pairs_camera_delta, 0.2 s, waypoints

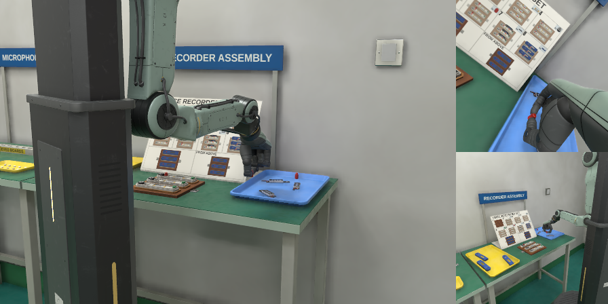R 77 76 1409, 2 97 23, 41 -22 89, 0, tips 22 42 128, 24 69 131, 8 52 81, -13 50 71. Base. Camera 399, 1 -98 -19

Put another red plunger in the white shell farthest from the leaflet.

position x=-93 y=-5 z=+27 rotation rx=-0.1 ry=-0.3 rz=+0.5 grip=-1 thumb thumb_x=+1 thumb_y=+3 thumb_z=-1 index index_x=+1 index_y=-3 index_z=-1 middle middle_x=+0 middle_y=+0 middle_z=+0 ring ring_x=+0 ring_y=+0 ring_z=+0 | base forward=+0 left=+0 turn_left=+0.0
